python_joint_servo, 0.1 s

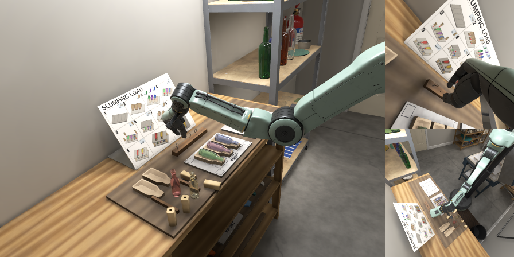R joints -10 40 70 -31 -82 15, 797 -3 114, -10 -33 -94, 96 -27 -1, 8, tips 19 37 149, 21 76 150, 8 52 89, -13 48 80. Torso joints 672. Base. Camera 219 786 697, 47 -72 -50, -86 -49 -10
arm.servo_j([-0.170, 0.703, 1.221, -0.546, -1.433, 0.255])
arm.gripper.move(0.008)
arm.move_thumb(0.019, 0.037, 0.149)
arm.move_index(0.021, 0.076, 0.150)
arm.move_middle(0.008, 0.052, 0.089)
arm.move_ring(-0.013, 0.048, 0.080)
torso.move(0.672)
base.move(0.000, 0.000, 0.000)

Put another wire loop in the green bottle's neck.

arm.servo_j([-0.187, 0.729, 1.134, -0.585, -1.345, 0.167])
arm.move_thumb(0.019, 0.036, 0.148)
arm.move_index(0.021, 0.075, 0.150)
arm.move_ring(-0.014, 0.048, 0.080)
